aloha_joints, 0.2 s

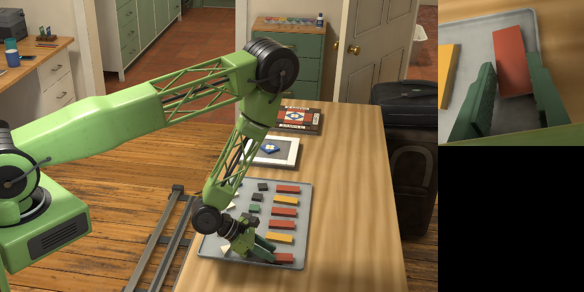R joints 20 76 134 -155 83 15, 650 -319 843, 53 -64 -56, -77 -64 0, 34. Torso joints 898. Base. Camera -309 -1047 1886, 62 61 -49, 70 -71 -1
[0.343, 1.326, 2.339, -2.701, 1.442, 0.262, 0.32, 0.898, 0.000, 0.000, 0.000]

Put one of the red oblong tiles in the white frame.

[0.322, 1.285, 2.354, -2.682, 1.414, 0.260, 0.28, 0.899, 0.000, 0.000, 0.000]
